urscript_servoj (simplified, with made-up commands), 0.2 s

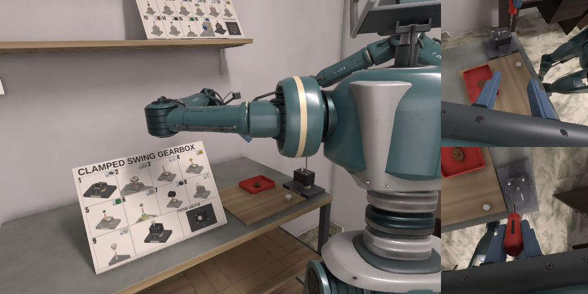R joints 122 -8 -125 78 -46 65 32, 441 75 228, -1 0 -100, 54 -84 0, 22. L joints 89 81 -88 101 -47 77 -75, 408 304 262, 1 -70 -71, -100 -1 -1, 42. Torso joints 487. Base. Camera -549 346 530, 95 6 -30, 5 -100 -6
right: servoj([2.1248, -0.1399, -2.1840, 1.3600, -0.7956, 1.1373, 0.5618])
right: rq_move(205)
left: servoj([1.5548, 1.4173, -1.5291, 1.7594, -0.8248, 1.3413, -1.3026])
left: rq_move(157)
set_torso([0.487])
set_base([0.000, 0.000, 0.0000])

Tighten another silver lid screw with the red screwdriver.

right: servoj([2.1166, -0.1361, -2.1794, 1.3620, -0.8068, 1.1364, 0.6543])
right: rq_move(255)
left: servoj([1.5550, 1.4164, -1.5289, 1.7581, -0.8247, 1.3417, -1.3027])
set_base([0.000, 0.000, 0.0001])
